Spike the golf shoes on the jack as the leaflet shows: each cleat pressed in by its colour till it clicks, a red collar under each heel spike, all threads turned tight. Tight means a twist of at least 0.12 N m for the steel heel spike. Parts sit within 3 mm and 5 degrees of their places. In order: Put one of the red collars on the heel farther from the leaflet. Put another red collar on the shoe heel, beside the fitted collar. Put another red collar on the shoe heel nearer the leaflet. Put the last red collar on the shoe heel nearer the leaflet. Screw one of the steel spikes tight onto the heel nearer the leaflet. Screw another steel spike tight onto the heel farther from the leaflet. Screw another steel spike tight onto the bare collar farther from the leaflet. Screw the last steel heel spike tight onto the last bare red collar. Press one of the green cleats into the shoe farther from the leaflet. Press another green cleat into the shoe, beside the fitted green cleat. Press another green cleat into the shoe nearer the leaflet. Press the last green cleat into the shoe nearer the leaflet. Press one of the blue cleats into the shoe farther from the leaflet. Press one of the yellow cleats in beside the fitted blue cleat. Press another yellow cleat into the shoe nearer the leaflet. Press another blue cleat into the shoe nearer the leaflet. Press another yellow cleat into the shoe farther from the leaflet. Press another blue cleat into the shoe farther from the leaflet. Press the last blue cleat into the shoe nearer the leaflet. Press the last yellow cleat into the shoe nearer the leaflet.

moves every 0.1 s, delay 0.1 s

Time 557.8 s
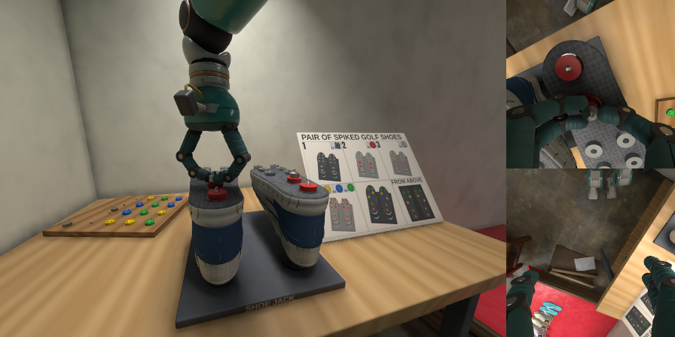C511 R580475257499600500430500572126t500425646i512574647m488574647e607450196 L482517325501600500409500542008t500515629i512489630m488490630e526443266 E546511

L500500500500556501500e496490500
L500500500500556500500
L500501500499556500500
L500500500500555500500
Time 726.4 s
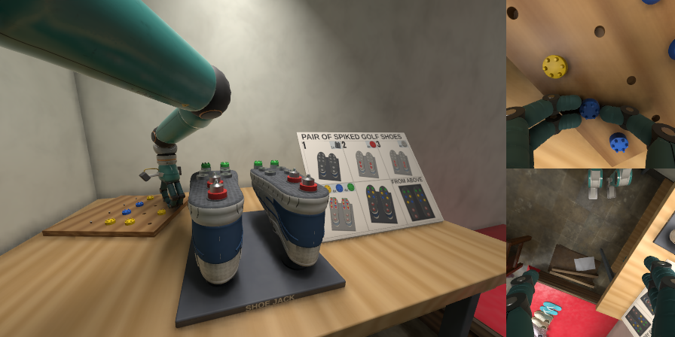C511 R580475257499600500430500572126t500425646i512574647m488574647e607450196 L427557392500600500424500564018t500518630i512482631m488483631e477478340 E546511

Lt500502500i500501500m500506500
Lt500500499i500501499m500501499
Lt500497497i500503497m500502497
L500500500t500497498i500502498m500500498
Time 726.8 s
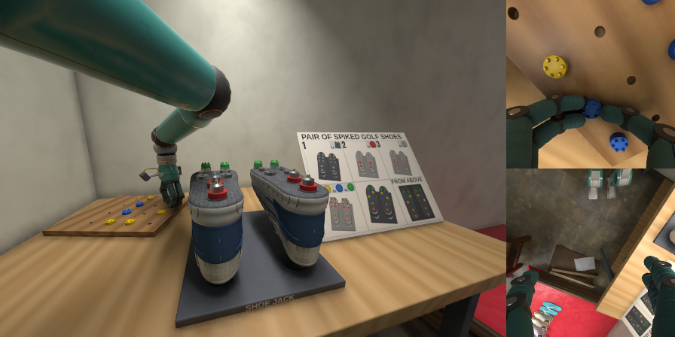C511 R580475257499600500430500572126t500425646i512574647m488574647e607450196 L427557392500600500424500564016t500519630i512485631m488487632e477478340 E546511

L500496500t500498499i500501499
L500491500i500502499
L500485499
L502480499t500497499i500503499m500503499
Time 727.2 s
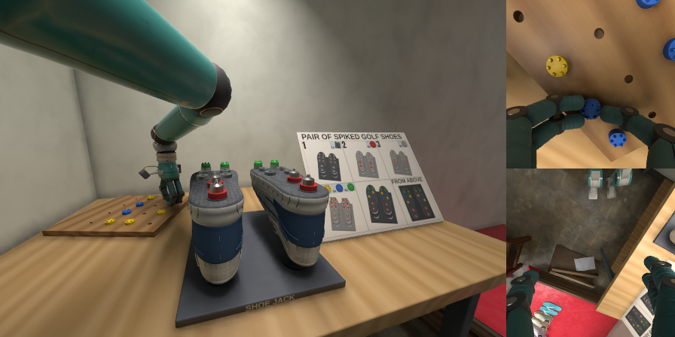C511 R580475257499600500430500572126t500425646i512574647m488574647e607450196 L427554392500600500424500564015t500518629i512485631m488486631e477477340 E546511

L505473496500501500500
L509465492
L513455488
L516448485500501500500t500497499i500504499e522464486
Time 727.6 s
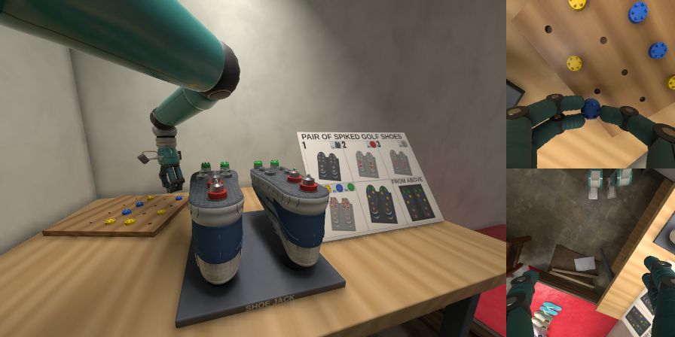C511 R580475257499600500430500572126t500425646i512574647m488574647e607450196 L430541390500600500424500565015t500518629i512485631m488487631e482469338 E546511

L517445484e521462484
L518445483t500496499
L521449480i500504498
L525455476
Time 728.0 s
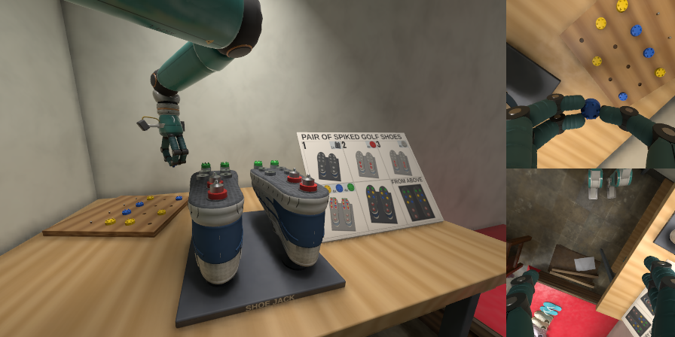C511 R580475257499600500430500572126t500425646i512574647m488574647e607450196 L438517382500600501425500566015t500518629i512486631m488487631e491453331 E546511

L533469468499501501500
L540484462
L543494459
L543499459
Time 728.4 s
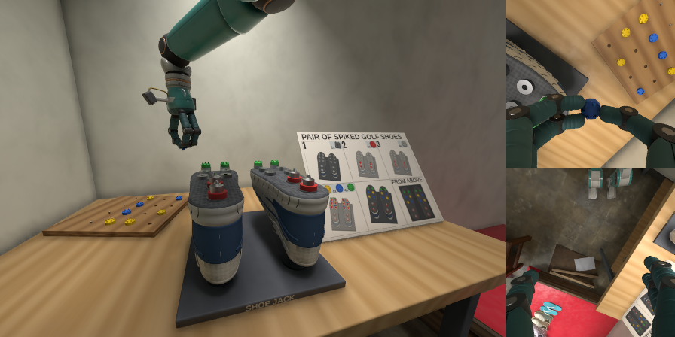C511 R580475257499600500430500572126t500425646i512574647m488574647e607450196 L453505367499600500425499566014t500518629i512486631m488487631e505445317 E546511

L537503465e528500458
L529505472499501499500e520501466
L519508481
L512510489
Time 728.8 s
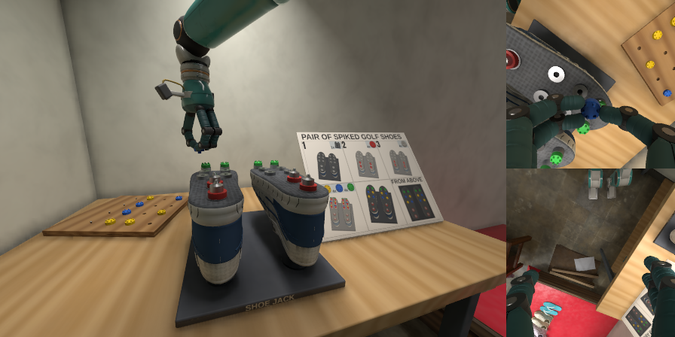C511 R580475257499600500430500572126t500425646i512574647m488574647e607450196 L468506353500600500426500567014t500518629i512486631m488487631e518446299 E546511

L505507495
hold
hold
L500508500
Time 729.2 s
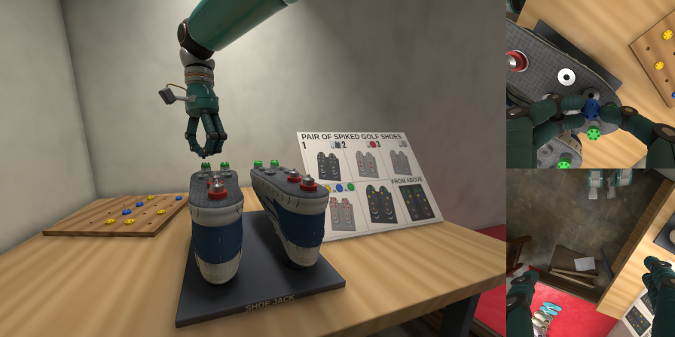C511 R579475257499600500430500572126t500425646i512574647m488574647e607450196 L470509351500600500426500567014t500518629i512486631m488487631e520448295 E546511

L500516500
L500515500
L500510501
L500507500
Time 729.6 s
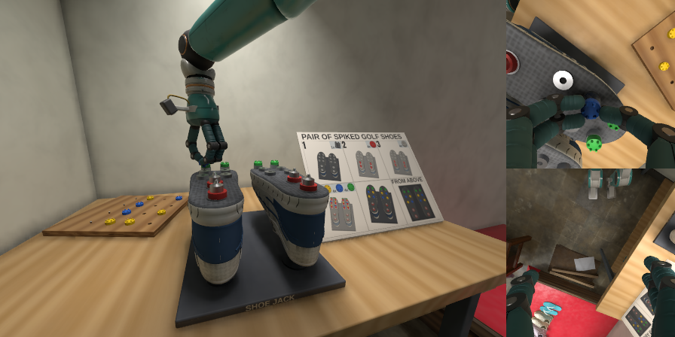C511 R580475257499600500430500572126t500425646i512574647m488574647e607450196 L470514351500600500426500567014t500518629i512486631m488487631e521451296 E546511

L500506500
L500505500
L500504500
hold
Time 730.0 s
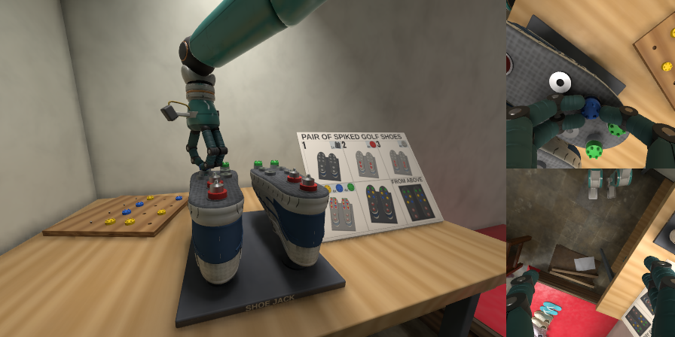C511 R580475257499600500430500572126t500425646i512574647m488574647e607450196 L470517351500600500426500567014t500518629i512486631m488487631e521453296 E546511

hold
hold
L500502500t500493496i500508495m500507496
L500505500t500487493i500513492m500512494
L500507500t500483489i500516490m500515491
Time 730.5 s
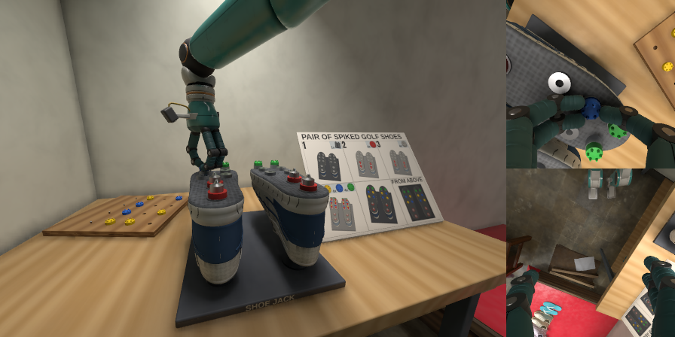C511 R580475257499600500430500572126t500425646i512574647m488574647e607450196 L470517351500600500426500567014t500518629i512486631m488487631e521453296 E546511

L500509500t500483490
L500510500
L500511500t500483489i500515492
hold
L500510500
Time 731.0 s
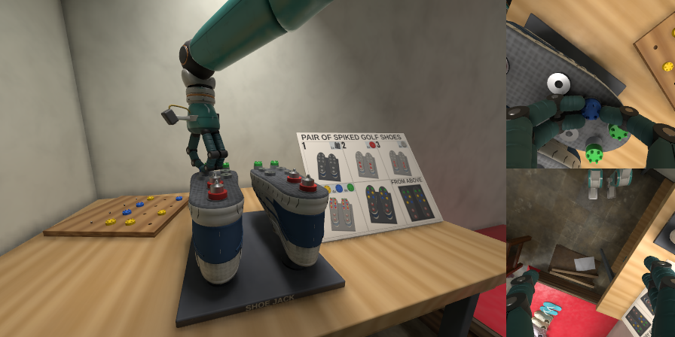C511 R580475257499600500430499572126t500425646i512574647m488574647e607450197 L470518352500600501426500567014t500518628i512486630m488487630e521454297 E546511

L500507500
L500503500
L500499500
L500496500500500500500
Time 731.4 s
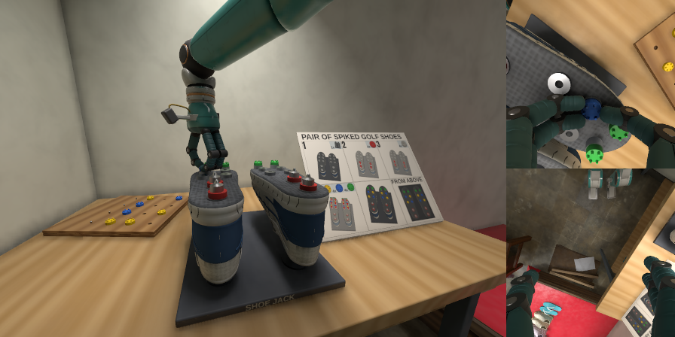C511 R580475257499600500430500572126t500425646i512574647m488574647e607450196 L470518351500600500426500567014t500518628i512486630m488487630e521453296 E546511

L500495500
hold
hold
hold
Lt500487492i500512493m500512493
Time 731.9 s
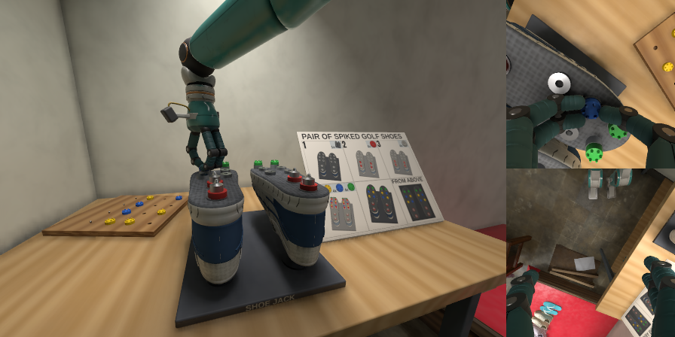C511 R579474257499600500430500572126t500425646i512574647m488574647e607450196 L470517351500600500426500567014t500517629i512486631m488487631e521453296 E546511

Lt500495498i500504498m500504498
Lt500501500i500499500m500499500
Lt500503500i500498500m500498500
Lt500504499i500496499m500496499
Lt500506500i500494500m500492500
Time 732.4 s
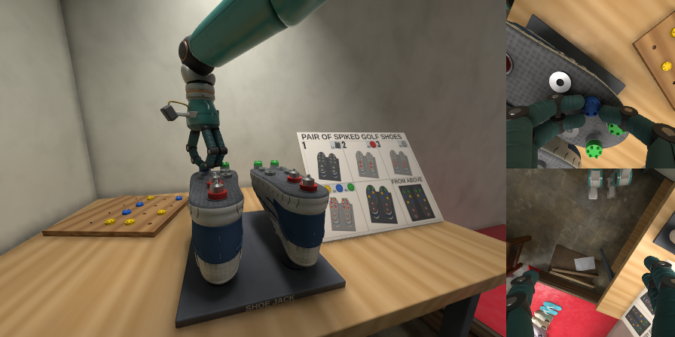C511 R579475257499600500430500572126t500425646i512574647m488574647e607450196 L470516351500600500426500567015t500518630i512485631m488487631e521452296 E546511

Lt500504500i500494500
Li500496500m500495500
hold
Lt500499500
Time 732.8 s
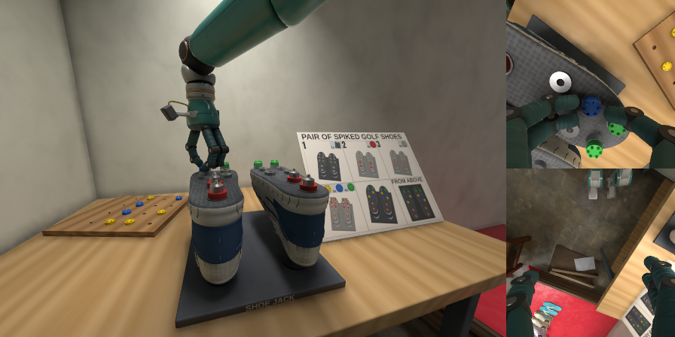C511 R580475257499600500430500572126t500425646i512574647m488574647e607450196 L470516351500600500426500567027t500523629i512479631m488479631e521453296 E546511

Lt500499500
L500498500
L500494500
L500488501500499500500
L498483502500498500500e497487500
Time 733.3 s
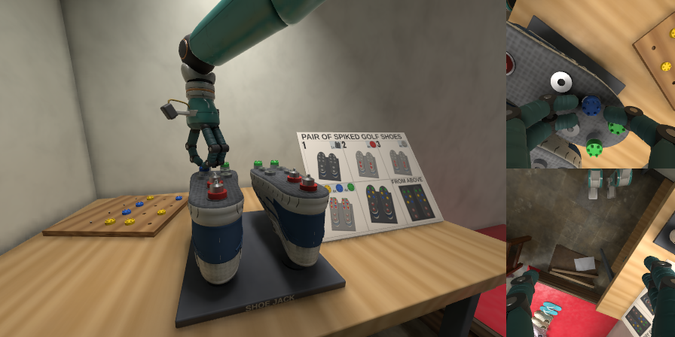C511 R579475257499600500430500572126t500425646i512574647m488574647e607450196 L470515351500600500426500567027t500523629i512478631m488479631e521452296 E546511

L490479506500497500500
L481480512500497500500
L468487520500497500500
L456494527500496500500
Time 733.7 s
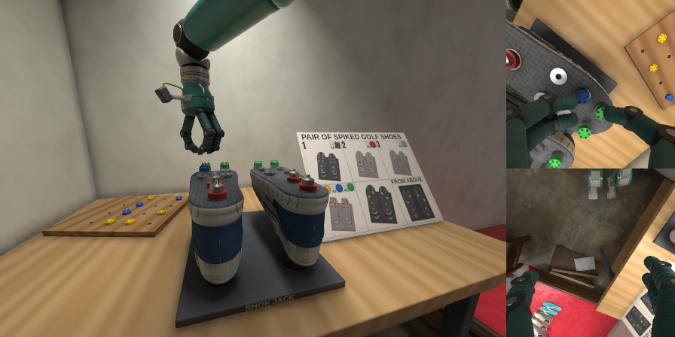C511 R580475257499600500430500572126t500425646i512574647m488574647e607450196 L466507354500600500423500564027t500523629i512478631m488479631e518446300 E546511

L451499530500496500500
L452503529500496500500
L457517525501496500500e467506536
L464532521501497501500e472515530
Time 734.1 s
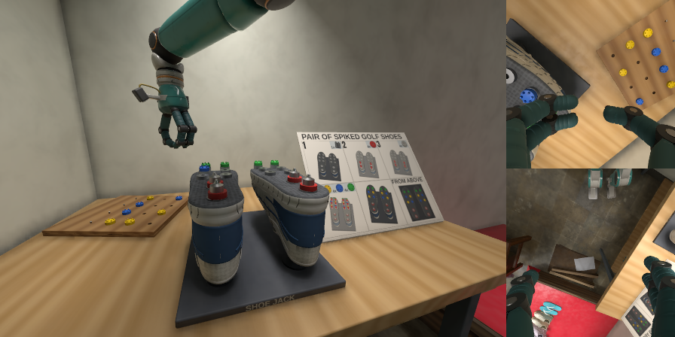C511 R579475257499600500430500572126t500425646i512574647m488574647e607450196 L446506366500600499420501559027t500523629i512478631m488479631e504445318 E546511

L474544516501497501500
L482552512501496500500
L486555509500496500500
L487553508500497500500
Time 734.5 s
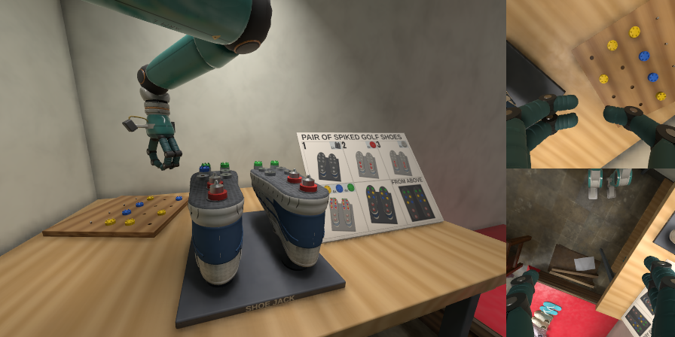C511 R580475257499600500430500572126t500425646i512574647m488574647e607450196 L434524373500600500416500555027t500523629i512478631m488479631e494455330 E546511

L489546506501497500500
L491537505501496500500
L494526504501497500500
L496518502500498500500
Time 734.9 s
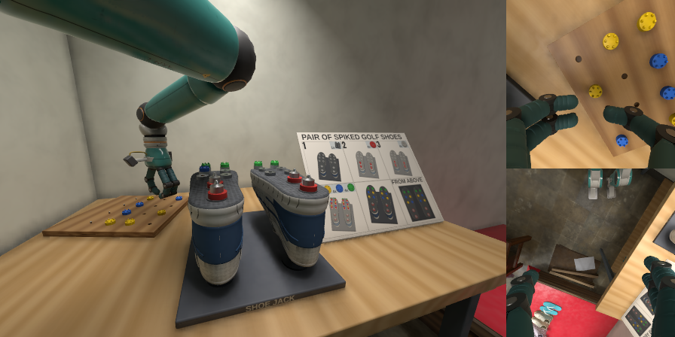C511 R579475257499600500430500572126t500425646i512574647m488574647e607450196 L429544377500600500414500551027t500523629i512478631m488479631e488467335 E546511

L498509501500498500500
hold
hold
L500500500
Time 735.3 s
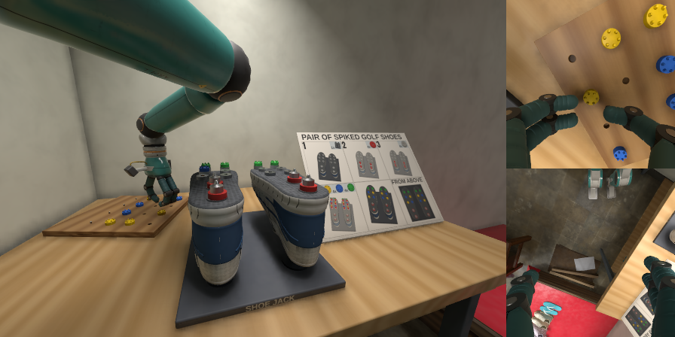C511 R579475257499600500430500572126t500425646i512574647m488574647e607450196 L427549377500600500412500548027t500523629i512478631m488479631e486471336 E546511

L500502500
L500508500
L500515500
L500516500
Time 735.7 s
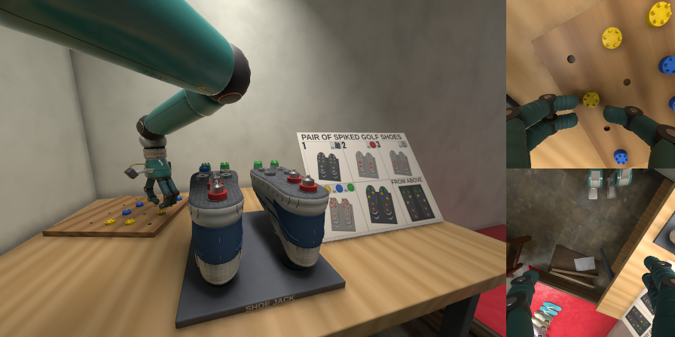C511 R579475257499600500430500572126t500425646i512574647m488574647e607450196 L427553377500600500412500548027t500523629i512478631m488479631e486473336 E546511

L500513500
L500509499
L500506500
hold
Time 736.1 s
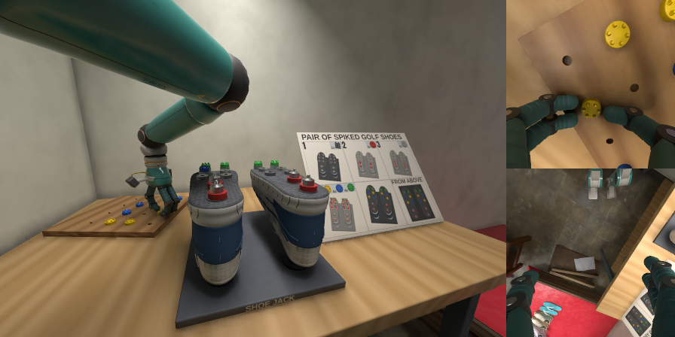C511 R579475257499600500430500572126t500425646i512574647m488574647e607450196 L427557377500600500412500548027t500523629i512478631m488479631e486475336 E546511

hold
hold
Lt500495500i500506499m500506499
hold
hold
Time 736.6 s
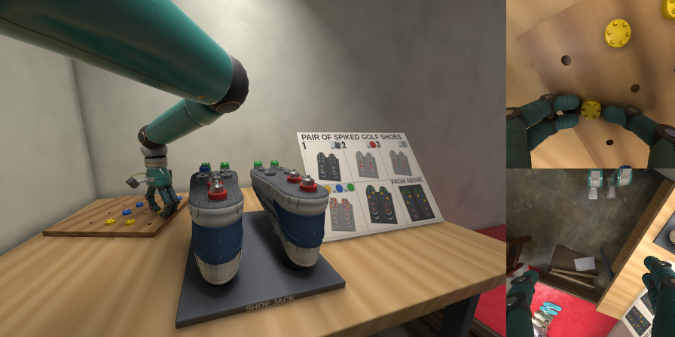C511 R579475257499600500430500572126t500425646i512574647m488574647e607450196 L427557377500600500412500548022t500520629i512481631m488481631e486475336 E546511

Lt500497500i500505500m500505500
Li500505500m500505500
Lt500502500i500502500m500505500
Lt500501500m500501500
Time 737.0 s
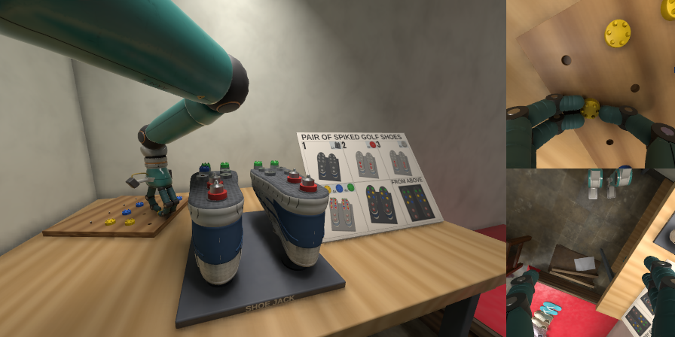C511 R579475257499600500430500572126t500425646i512574647m488574647e607450196 L427557377500600500412500548015t500518630i512485631m488486631e486475336 E546511

Lt500498499i500502499m500501499
Lt500496498i500502499
Lt500497499i500501499m500500499
L500498500i500502499
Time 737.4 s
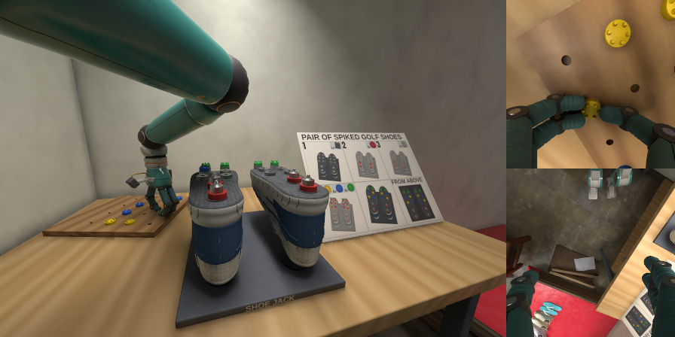C511 R579475257499600500430500572126t500425646i512574647m488574647e607450196 L427557377500600500412500548015t500518629i512486631m488487631e486475336 E546511

L500494500t500498499m500501499
L500488500500501500500t500497499i500504499m500503499
L501482500500502500500
L503475499500503500500
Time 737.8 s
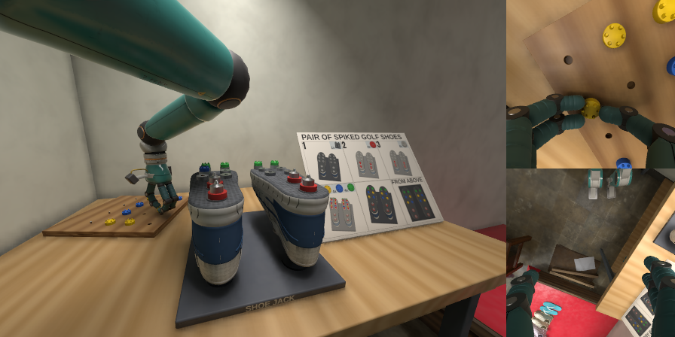C511 R579475257499600500430500572126t500425646i512574647m488574647e607450196 L427553377500600500413500549014t500518629i512486631m488487630e486474336 E546511

L506467497500504500500
L510458496500504500500
L514448495500504500500i500504498e515465488
L516441494500505500500t500496499
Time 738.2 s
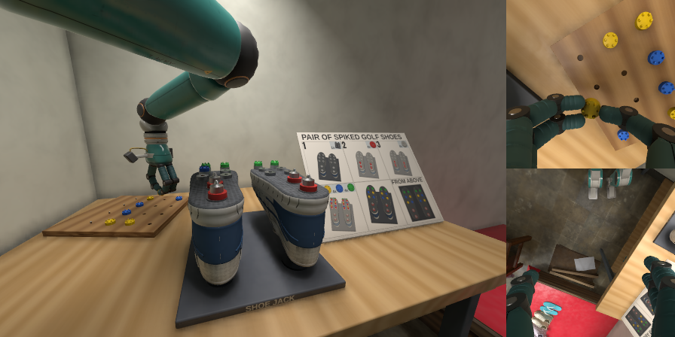C511 R579475257499600500430500572126t500425646i512574647m488574647e607450196 L431537376500600500416500554014t500518629i512486631m488487631e490465334 E546511

L516439493499505500500t500496498
L522445490499505500500
L532454486500504500500i500504497
L544468482500504500500
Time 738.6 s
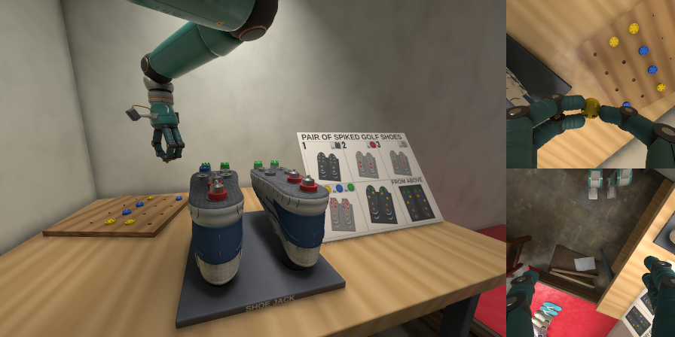C511 R579475257499600500430500572126t500425646i512574647m488574647e607450196 L440512372500600500420500560014t500518629i512486631m488487631e497450326 E546511

L552484478499505500500
L556495476499505500500
L558499476499504500500
L553501478500504500500e527503456
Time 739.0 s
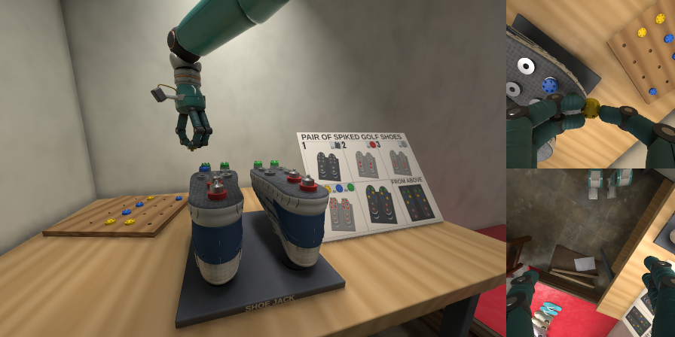C511 R580475257499600500430500572126t500425646i512574647m488574647e607450196 L463506362500600500424500565014t500518629i512485631m488487631e512446309 E546511

L544503481500505500500
L532506486499504500500
L520510491499503499500
L511509495
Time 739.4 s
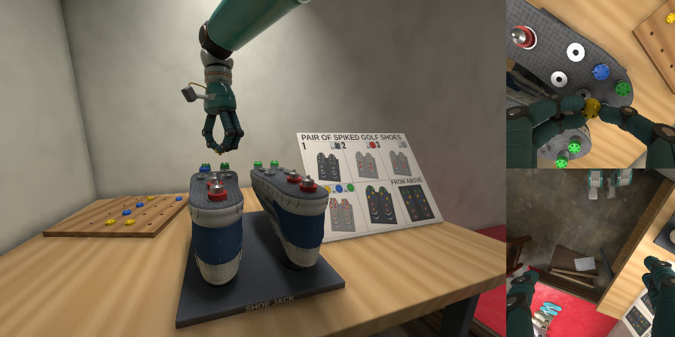C511 R580475257499600500430500572126t500425646i512574647m488574647e607450196 L480507355499600500429499570014t500518629i512485631m488487631e521449293 E546511

hold
L501500500500501500500
hold
hold
